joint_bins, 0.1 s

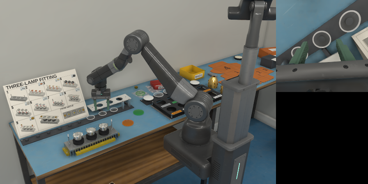R joints -31 56 68 0 55 61, 609 250 59, 0 0 -100, 51 86 0, 63. Torso joints 469. Base. Camera -808 946 975, 74 -50 -46, -56 -83 -1

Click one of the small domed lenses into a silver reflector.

128 132 128 128 124 128 145 128 128 128 128
